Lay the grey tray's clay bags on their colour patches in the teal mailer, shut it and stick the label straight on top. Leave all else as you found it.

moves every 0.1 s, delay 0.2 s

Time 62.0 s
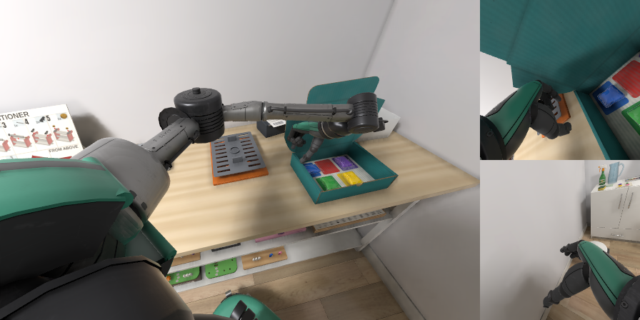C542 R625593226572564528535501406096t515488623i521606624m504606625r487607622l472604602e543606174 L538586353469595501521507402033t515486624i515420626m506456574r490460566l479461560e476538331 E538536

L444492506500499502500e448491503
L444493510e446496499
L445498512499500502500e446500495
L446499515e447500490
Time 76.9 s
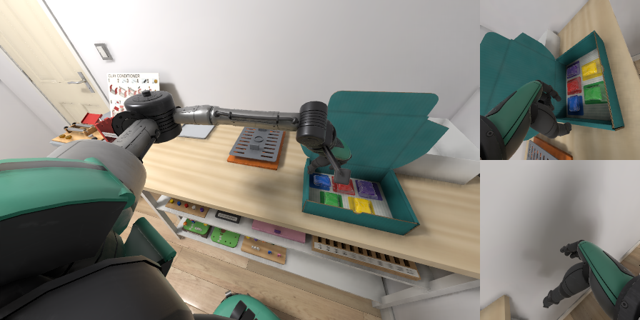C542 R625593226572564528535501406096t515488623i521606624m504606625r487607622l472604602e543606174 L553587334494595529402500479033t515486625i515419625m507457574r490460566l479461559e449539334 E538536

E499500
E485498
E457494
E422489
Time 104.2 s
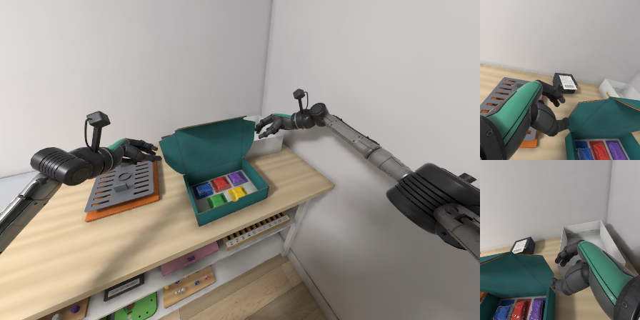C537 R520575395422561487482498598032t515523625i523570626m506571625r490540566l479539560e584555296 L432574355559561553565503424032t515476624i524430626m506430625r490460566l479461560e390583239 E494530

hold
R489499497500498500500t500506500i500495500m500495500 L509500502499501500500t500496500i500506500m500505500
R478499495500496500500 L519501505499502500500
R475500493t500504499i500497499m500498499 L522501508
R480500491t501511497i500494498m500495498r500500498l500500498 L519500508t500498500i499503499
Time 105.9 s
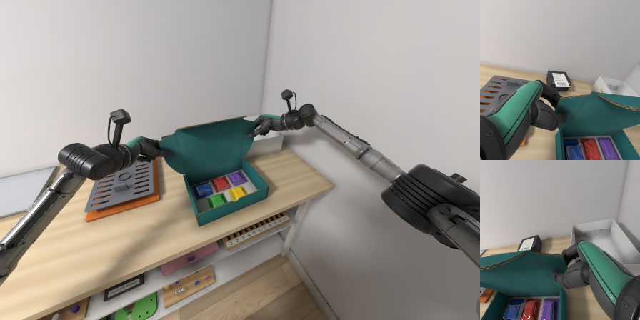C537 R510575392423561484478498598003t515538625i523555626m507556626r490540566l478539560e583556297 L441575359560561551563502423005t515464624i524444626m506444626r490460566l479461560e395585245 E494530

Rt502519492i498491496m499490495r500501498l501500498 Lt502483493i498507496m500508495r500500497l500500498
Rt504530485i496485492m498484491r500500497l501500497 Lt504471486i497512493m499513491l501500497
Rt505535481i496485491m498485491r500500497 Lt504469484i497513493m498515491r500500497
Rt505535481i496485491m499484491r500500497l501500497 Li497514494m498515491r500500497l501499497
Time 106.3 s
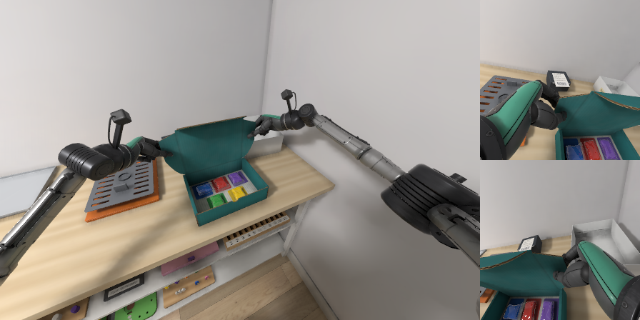C537 R510575391423561484478498598000t515539625i523551626m506553625r490540565l479539559e583556297 L441575358560561551563502423000t515461623i523448624m507447625r490460565l479461558e395585245 E494530

Rt505534482i496483492r500500497 Lr500500497
R501499499500503500500m497483491r500500497l500500498 L500499499500497500500m497515491r500500497l500500498
R501499499500506500500r500500497l500500498 L501499498500493500500i493512494r500500497l500500498
R502499498500510500500 L502499497500489500500
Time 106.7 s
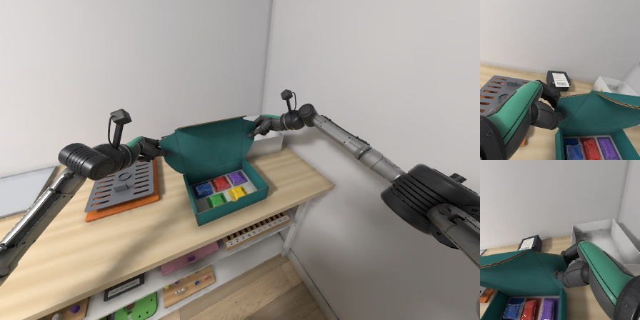C537 R510575391423561484479498598000t515541624i524552625m506554625r490540561l479539555e583556297 L441575359560561551564502423000t515460623i527450624m505447625r491460561l479460555e395585245 E494530

R502499497499514500500r500501497l500501498e521493491 L502499497500486500500r499499498l500499498
R503499496499517500500 L502499496500483500500e513508508
R503499496500519500500 L502499496500481500500e516508510
R502500496500519501500m497481490r499501499l500501499 L502499496501480500500t506470485i496513493m500517490r500499498l500499499e519508512
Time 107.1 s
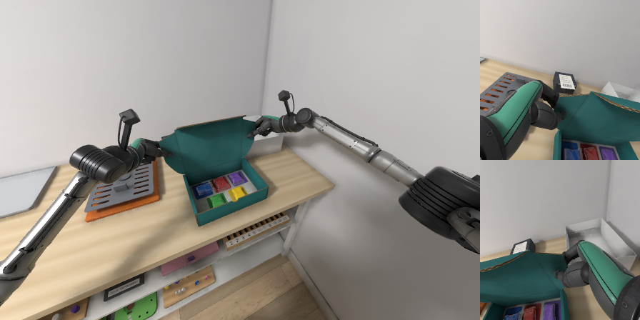C537 R510575391421562497495499600000t515541624i523551625m508554626r490541558l479540553e589555294 L441575358551561561576502435000t514460623i524449624m504446625r490460558l479460553e399588247 E494530

R502500495500519501500 L503499496501480500500
R502500494500519500500 L504499496500480500500
R501500494500519500500t507534482i497484492m498480488r500501499l500501499 L505499496500480500500r500498499l500499499
R501501494500520500500 L505499496500481500500
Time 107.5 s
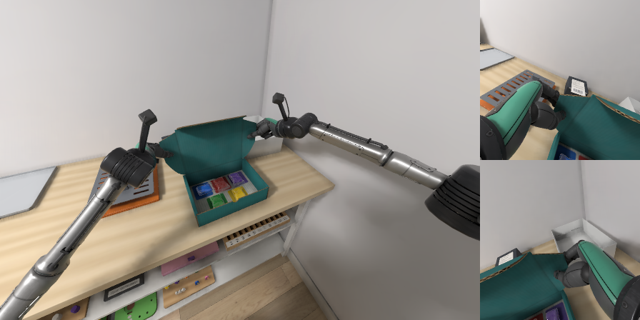C537 R510575389423561518522499598000t514541624i523551625m506555626r490541557l478541552e596551291 L442575357532560573591502459000t514460623i525450624m508445626r490459556l478459552e406592252 E494530

R500501493500520500500 L506499496500481499500t507471485m497519488
R500501493500520500500 L507500496500480500500e524499519
R499501492500519500500 L508500496500480500500t508471485i495511494m497521487
R498501490500517501500 L509500496501482500500e529500514
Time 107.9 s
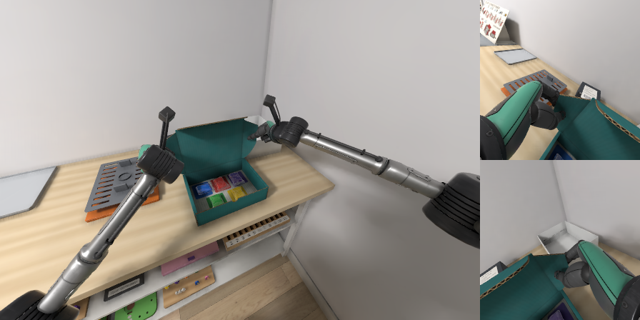C537 R511575387431561539548499588000t512541624i519551625m507555626r490542556l478542551e596554290 L444575355511560579599501486000t513460623i525451624m506444626r490457556l478458551e417593259 E494530

R497502487501514501500 L512500495501485500500e532504509
R495503483502509501500 L516501493502489501500e526504505
R493504481503505502500t509533483i500483492m498479487r500501500 L519502493503494501500t509472486i494512494
R490505480504503502500 L521504495504497502500
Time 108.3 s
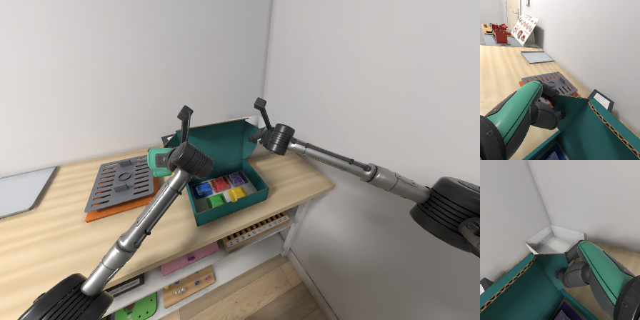C537 R511575383441559555567498574000t512542624i519552625m507555626r490542556l478542551e593557291 L447575353491559580599501511000t513459622i525450624m507444626r490457556l478458551e429594264 E494530

R488507480504501503500 L521506496505498503500t509473486i496516492
R489510481505500503500 L520507496506500503500i502516493m498517490
R492513482507499504500t504532483i493483492m499481489 L519509495508501503500
R495516482508498504500i492481491m499483490e507511490 L517512492508502504500t501471485i494518492m498514491
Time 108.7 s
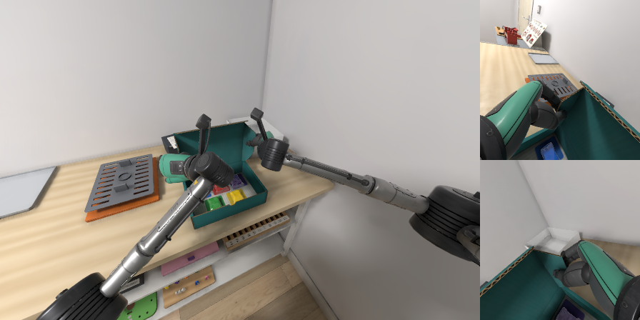C537 R509577376442553562571496570000t517542624i527553626m506553625r490543556l478542551e593561289 L454577351483553583598504518000t518460623i522446625m506448624r490457556l478458551e435595265 E494530

R496518483507497505500m499485491e508510489 L516515491508503504500t496470484i491516493m498512493
R497520484507497504500t500533482i491480491 L515516490508504504500
R498522485507497504500e506518485 L514517490508504505500
R500523487507497504500e504522482 L511517491509504505500e496509483
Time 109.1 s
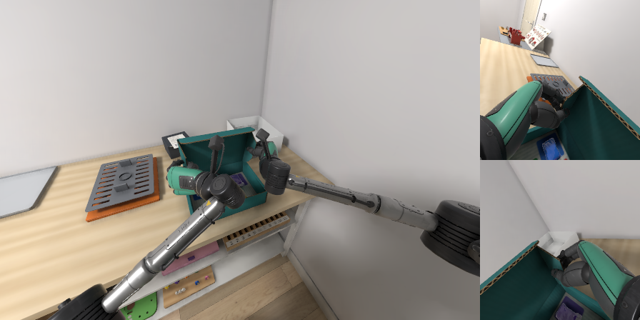C537 R511580371440540569573492568000t521541624i528555626m507552625r490543556l478542551e597565285 L458581346478542588598507521000t524459623i527444626m507448624r490457556l478458551e435598261 E494530

R501524490506498504500e502523481 L508519492508503504500e500511480
R501523492505498504500e501520484 L507518493507503503500t498472485i494519492m497515491e500509481
R500521494504498503500e500516487 L506515495506503502500e501508484
R499515496t499532483i499479490m497481489 L504510498e501505489
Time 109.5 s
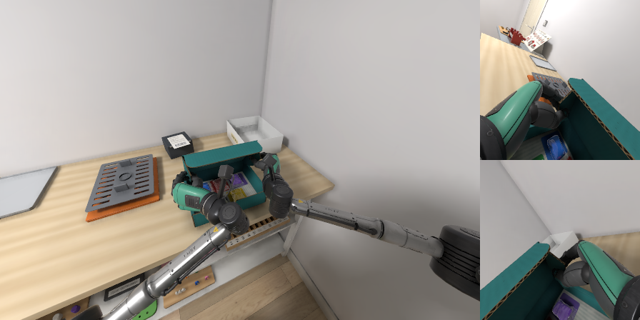C537 R513586366438528573573487567000t520542624i520555626m507554625r490543556l478542551e599573278 L460587342476528593597512522000t522459623i525444626m508448624r490457556l478458551e434602255 E494530

L503505501500502500500
L502502503499502500500
Ri497481492
R496506500
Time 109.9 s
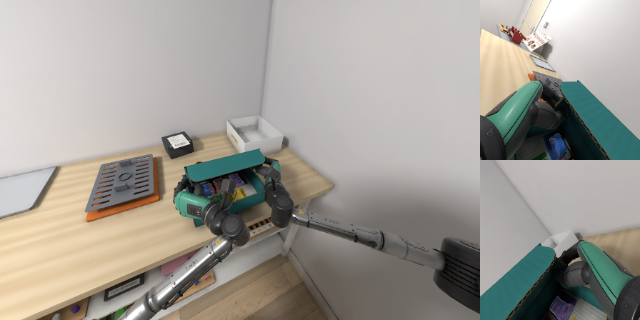C537 R514589365437523574573486567000t520542624i523555626m507554626r490543556l478542551e600577274 L461590340475523594597513522000t519458623i521444626m504449624r490457556l478458551e435604250 E494530

Rt498525488i498486494m498486492
Rt499509497i500495498m499495498 Lt502471484i498519491
Rt499499500i499500500m499500500
Rt499499500i499501500m499501500
R497505500499499500500t499498500i499501500m500502500 Li502520491
R497503500t499498500i499501499m500502499
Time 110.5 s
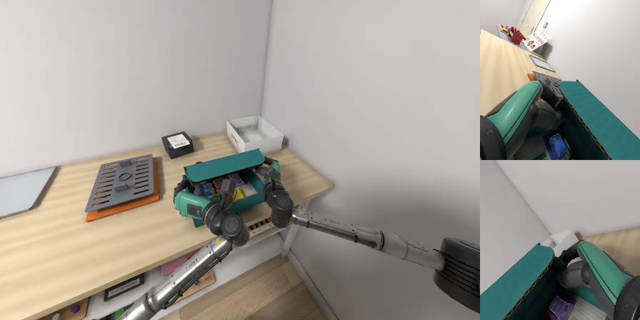C537 R514590364437524574573486567000t521541624i524557627m508555626r490543556l478542551e600577274 L461590340476523594597513522000t519458623i517445625m504449624r490457556l478458551e434604250 E494530

Rt499494500i499504499m500505499r500499501l500499501
Rt497488500i500508498m500510498r500500503 Lt499470484i497516493
Rt496484500i500513497m499516498r500499504l501498505 Li497514494m500512493
Rt496484500i500515497m498518498r500498507l501499503
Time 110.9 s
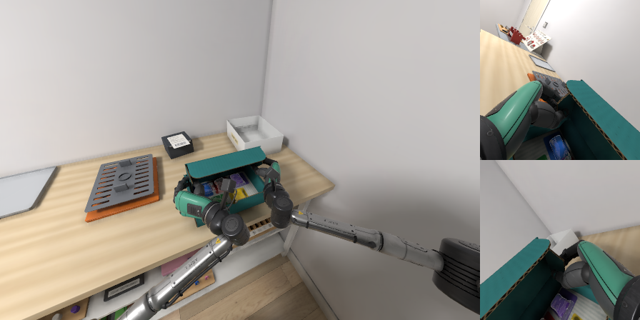C537 R514590364437523574573487567008t520538624i523563627m508560626r490543556l478542551e599577274 L461590340476524594597513521000t522459623i524446625m504450623r490457556l478458551e434604250 E494530

Ri500513498m498510500l501499505
Ri501504500m499501501r500499505l500499504 Lt497470484i496513495m497516490
R501500498i501497501r500500502l500499504
R507499488i500495502r500500502l500500502e508504487
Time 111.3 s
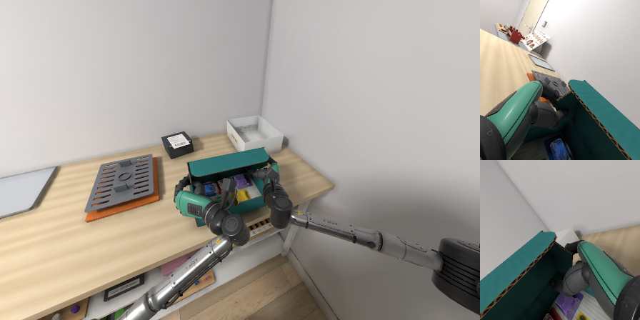C537 R513591364436524573573487568044t516520624i523579623m506579624r490540563l479540556e599577274 L462590340477524594597513520000t523459623i525446625m508448624r490457556l478458551e434604250 E494530

R516497477500499500500e517505474
R530494477500497500500e529497465
R542491485500494500500i500499500e536484461
R548488498500491499500e537472463 L500501499500498499500
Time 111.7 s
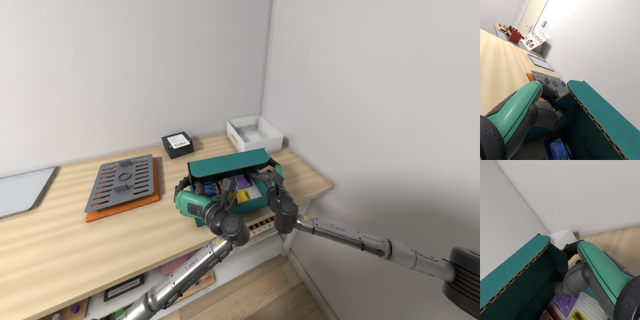C537 R516591359436524573572487568043t515518624i523576625m506576625r490540566l478539559e603578268 L462590340477524594597513520000t522459623i523446626m506449624r490457556l478458551e434604250 E494530

R548483505500488496500e533463469 L499501499501496498500e512503496
R538480499501488491500e528459475 L499501499501495497500
R526478489502489487500e523455480 L499501499501495498500e513504496
R515478484502490485500 L499501499501496498500
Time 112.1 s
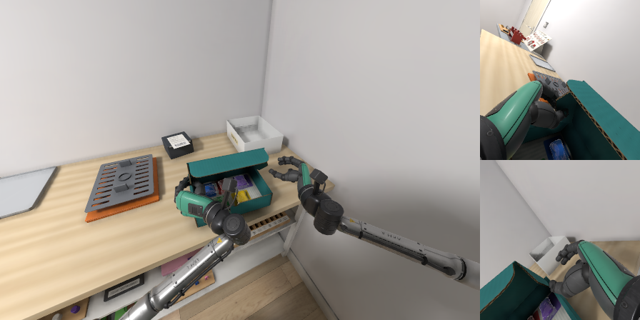C537 R535585356428526564563485577042t515518624i523575625m506576625r490540566l478539559e618568253 L461590340475523594597512523000t522459623i523446626m506449623r490457556l478458551e436604249 E494530

R508478484502491484500 L499501499500497498500
R503478485502491483500 L498501500500498498500
R499478487502491483500 L499501500
R493479488502491483500
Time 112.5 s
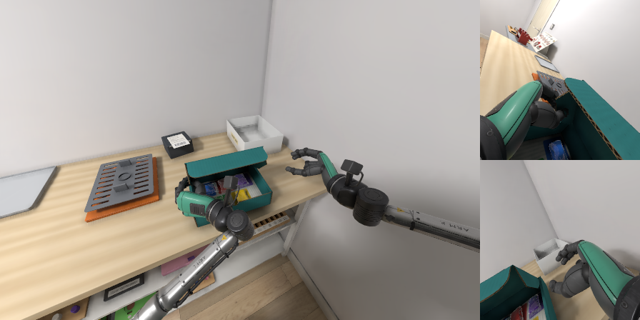C537 R543576349427543553544470585042t515518624i523575625m506576625r490540566l478539559e626542246 L461590340470523592595509529000t522458623i523446626m506449624r490457556l478458551e441605249 E494530

R487479490503492483500 Lt497470484m499515491
R481480493503492484500
R477482495502492484500
R473484497502492484500e495548514
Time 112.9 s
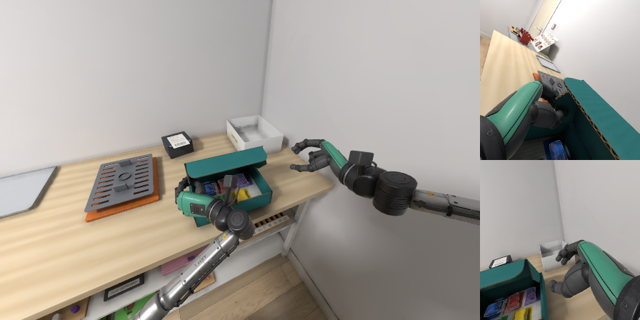C537 R540568344432557547526459588042t515518624i523575625m506576625r490540566l478539559e627533244 L461590340469523592595509529000t522458623i523446626m506449624r490457556l478458551e441605249 E494530

R470487498502492484500e487558524
R463489499502492483500e478554537
R458492500501492482500
R454494501501492482500
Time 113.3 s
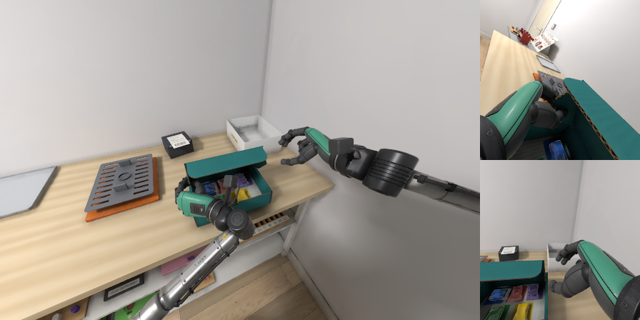C537 R530562343442570542506453588042t515518624i523575625m506576625r490540566l478539559e624550250 L461590340469523592595509529000t521458623i523446626m505448624r490457556l478458551e441605249 E494530

R453498503501492482500
R455502504501492482500
R456505504500493482500
R460509504499494483500
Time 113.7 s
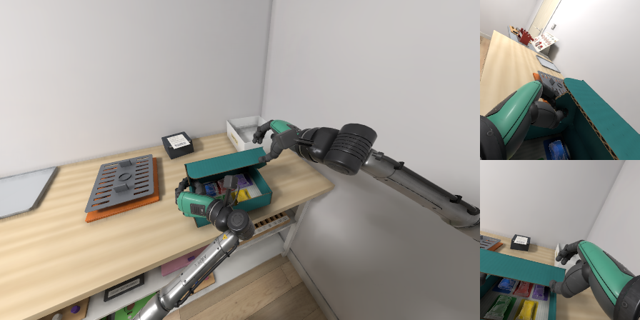C537 R512560343458583537484453587042t515518624i523575625m506576625r490540566l478539559e609566272 L461590340469523592595509529000t521458623i523446626m505448624r490457556l478458551e441605249 E494530

R465513505499494483500e464495530
R474514504499495487500e474494521
R483510502499496491500
R492506501499498495500
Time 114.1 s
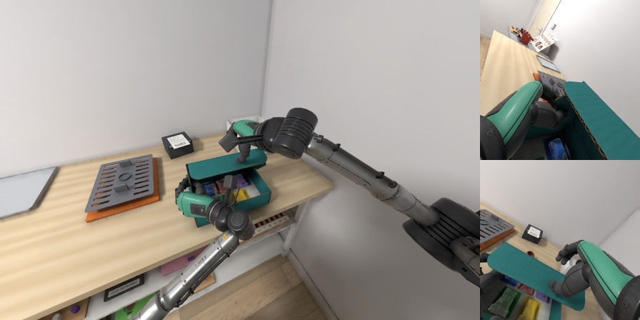C537 R496565345478592533464461585042t515519624i523575625m506576625r490540566l478539559e591566288 L461590340469523592595509529000t521459623i523446626m505448624r490457556l478458551e441605249 E494530

hold
hold
R500501499498501500500
R500501498496502499500
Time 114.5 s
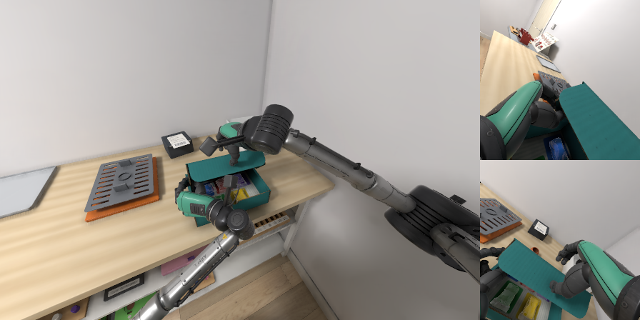C537 R492567345485594531457466584043t514518624i523575625m506576625r490540566l478539559e586564292 L461590340469523592595509529000t521459623i523446626m505448624r490457556l478458551e441605249 E494530

R500500496494504497500t502500501
R500500495492504496500
R500500495492504497500
R500500496494503498500
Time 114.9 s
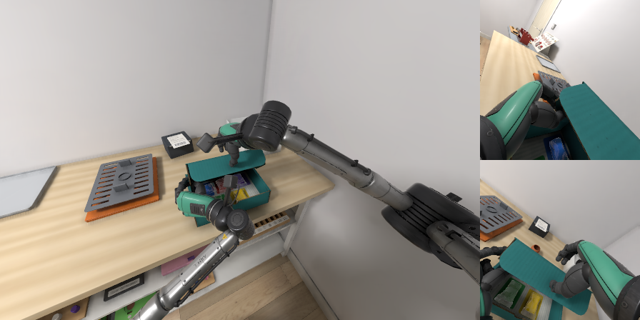C537 R492567344488596526459472587042t515518624i523575625m506576625r490540566l478539559e584564293 L461590340469523592595509529000t521459623i523446626m505448624r490457556l478458551e441605249 E494530

R500499498496502498500
R500499498497502498500
R500500499498501499500
Rt499500499
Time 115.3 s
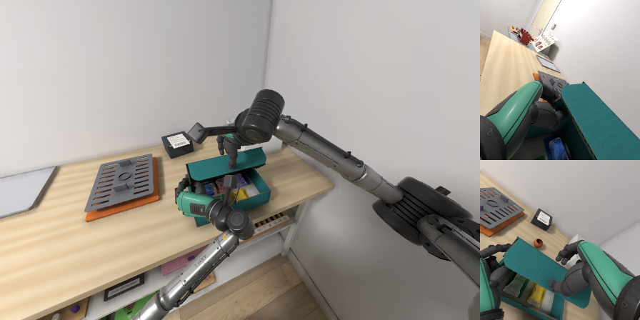C537 R492567342493598517462482591042t516518625i523575625m506576625r490540566l478539559e580562295 L461590340469523592595509529000t521459623i523446626m505448624r490457556l478458551e441605249 E494530

R500500500
hold
Lt498477489i498509496m500512493
Rt499500500 Lt499492497i500503499m500504498
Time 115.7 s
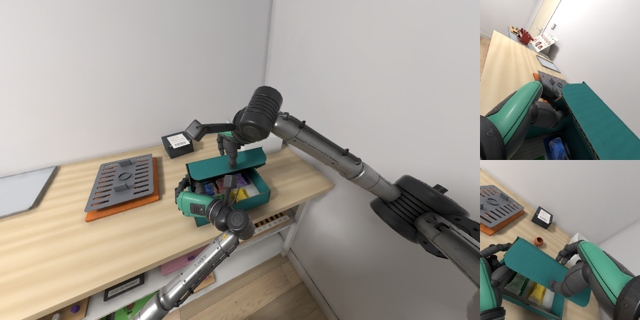C537 R492567342494599515463484591042t516518624i523575625m506576625r490540566l478539559e580562296 L461590340469523592595509529000t521459623i523446626m505448624r490457556l478458551e441605249 E494530

Lt500501500i500499500m500499500
Lt500501500i500499500m500499500
Lt499501500i500498500m500499500
Lt499502500i500498500m500499500
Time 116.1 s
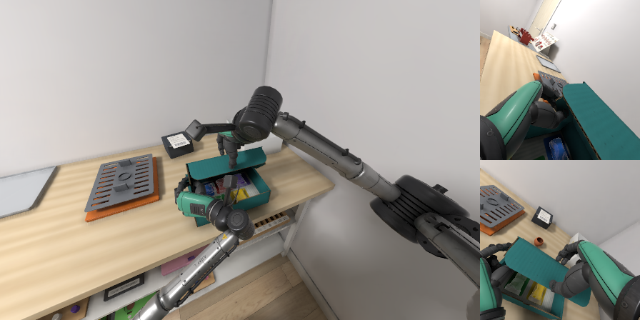C537 R492567342494599515463484591042t515518624i523575625m506576625r490540566l478539559e580562296 L461590340469523592595509529000t522460623i524445626m505446624r490457556l478458551e441605249 E494530

Lt498506500i500493500m500495500r500501501l500501501
Lt497507501m500493500r500501502l501503503
Lt496505501i500496500m501493501r500502506l501503504
Lt496503501m501497501r500501504l501501505
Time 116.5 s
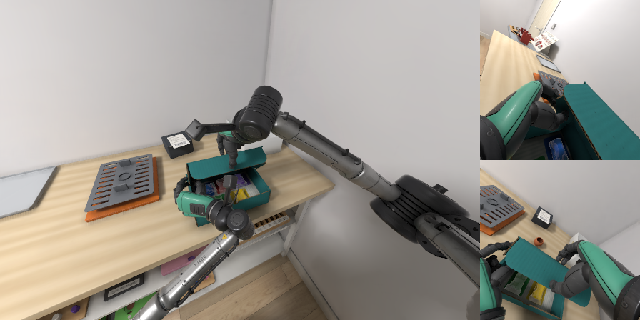C537 R492567342494599515463484591042t515519624i523576625m506576625r490540566l478539559e580562296 L461590340470523592595509529008t520464623i523440626m506442624r490458556l478458551e441605249 E494530

L500500498l500500503
Rt500499501 L503500488500504501500r500502503l500500502
L506501477499509502500r500502503l500500502
L500499466499513503500r500501503
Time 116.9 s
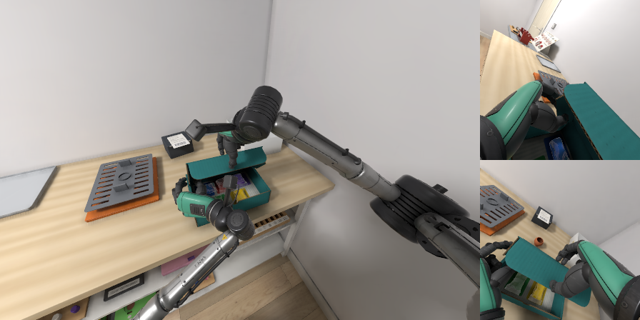C537 R492567342494599515463484591042t515518624i523576625m506576625r490540566l478539559e580562296 L461590339470523593595509529016t516469625i524437626m506438625r490459561l478460556e441605248 E494530

L490496461499516503500l500500502e460503459
L473493465499515502500r500499501e447496457
L461491475498513500500r500499501e440485463
L464494497495513499500r500499501
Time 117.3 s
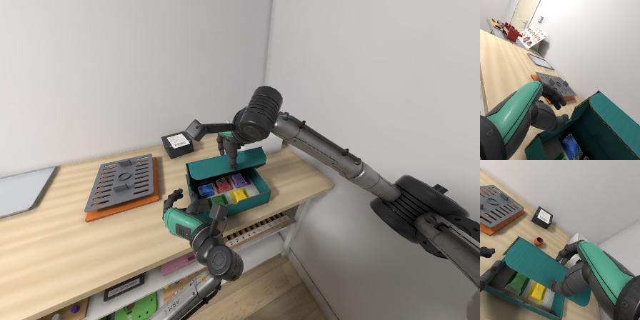C537 R492567342494599515463484591043t515518625i523576625m506576625r490540566l478539559e580562296 L458589323491524597599513506016t516469625i524437626m506438625r490461565l478461559e423606232 E494530

Rt500500499 L473498519491513500500
L481500533488513500500
R501501500t500501499 L486500539487513500500e481486517
R501503498502500501500 L489497543487513500500e486487525
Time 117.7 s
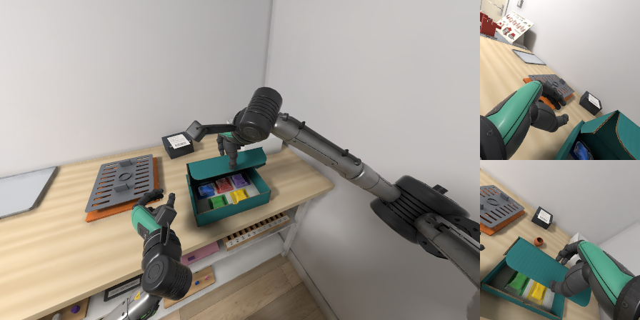C537 R492568342494599515463484591043t515517625i523576625m506576625r490540566l478539559e580562296 L447588326508533594598512488016t516469625i524437626m506438625r490460566l478461559e408600226 E494530

R502506496503500501500t500503500i500498500m500499500r500500499 L491495546486512500500e493489531
R503508495504500501500t501507500i500496500m500497500r500500497l501500498 L497494549485512500500e501490539
R503508495504500501500 L504493551485512501500e507489545
R503509495504500502500t500506499i500496499m500497499r500500497l501500497 L511493550485511502500e514488549
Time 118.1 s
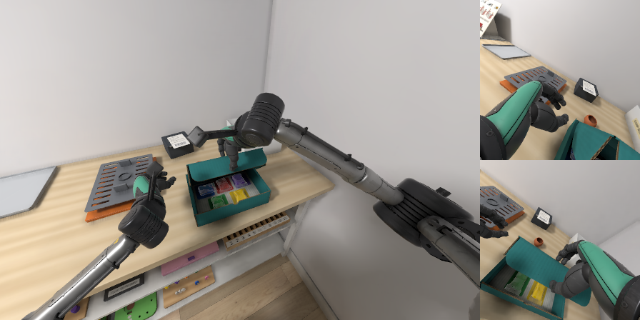C537 R493569341493598518463480591042t515519624i524576625m506576625r490540566l479539559e581563295 L443587344524551583594507468016t516469625i524437626m506438625r490460566l478461559e402595236 E494530

R502509495504500502500t500505499i500496499m500497499r500500497 L518495548485510502500e521486551
R502509495503500501500t500502500i500497500m500498500r500500497l500500498 L525499544484510503500
R502508495503500501500t500500501i500499500r500501498l500501498 L529503540484509504500
R502508494504500502500t500498500l500501499 L532508536484509504500
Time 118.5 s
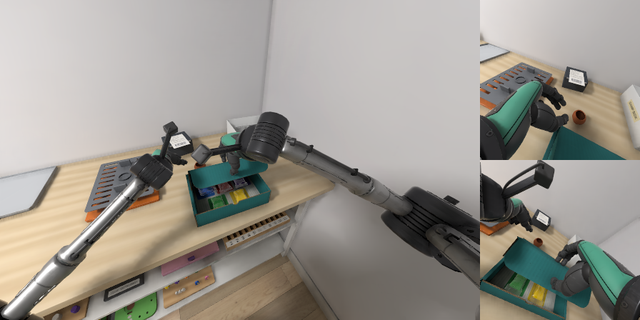C537 R494572339490596524464474589032t515525624i524572625m506572624r490540561l479539556e585566292 L450586366536570562587499451016t516469625i524437626m506438625r490460566l478461559e410588261 E494530

R503509494504500502500t500498500m500501500r500501501l500500501 L533511532484509504500
R503508494504500502500i500501500 L534514528484508504500
R502508495503500501500t500498500r500500502l500500502 L534517526484508504500
R501505497502500501500r500499502l500500502 L531521521487506504500
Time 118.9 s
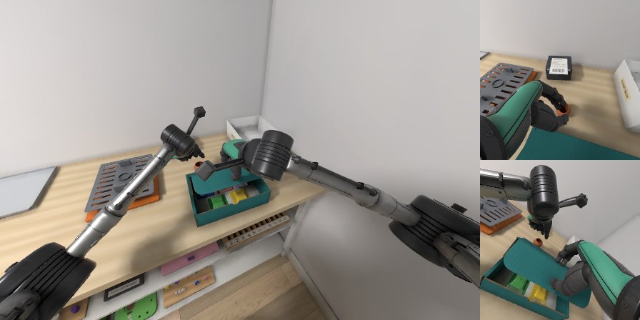C537 R494575337488595529464468588034t515523624i524572625m506573625r490541561l479540555e588568289 L462590378538582542581492442016t516469625i524437626m506438625r490460566l478461559e420582273 E494530

L526524515490505503500
L518525508
Rm500500501r500500501 L511521502
L508515495500500501500e501504498
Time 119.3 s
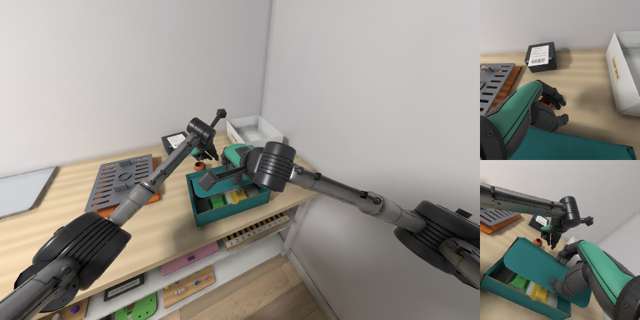C537 R495577336487594532465466587036t515522624i524573625m506573625r491540563l479540557e590569287 L474600385538589523576484437016t516469625i524437626m506438625r490460566l478461559e435574283 E494530

Rl500500501 L507508492
L504503494
hold
hold
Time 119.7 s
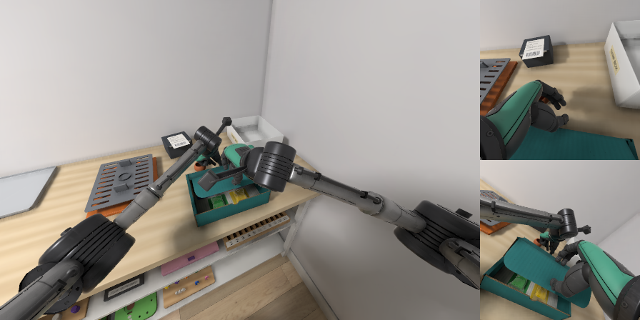C537 R495577336487594532465466587037t515522624i524573625m506574625r491540564l478540558e590569287 L477606383537590523576485437016t516469625i524437626m506438625r490460566l478461559e436576283 E494530

hold
R500504499503500501500t500503500i500498500m500498499 L501499499
R501507499507500502500t500506499i499497500m500497499r499500499l501500499 L501499497
R502511498512500504500r499501498l501500498
R502513497515500506500i500497500m500497500
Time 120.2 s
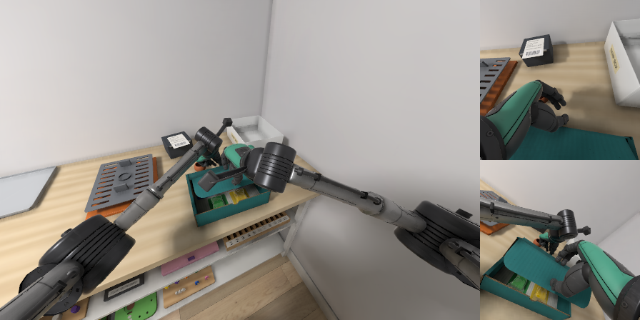C537 R495577336486593533465464587036t515522624i524573625m506573625r491540564l478540558e590570287 L477606383537590523576485437016t516469625i524437626m506438625r490460566l478461559e437576283 E494530

R502515497516500507500t500505500r500501498l500500498
R501516498517500507500i500497500r500500498l500500498 Lt499500500
R501516498517500507500t500504500m500498500r500500497e511513478
R501516498517500507500i500497500m500498500l500501498e509512480
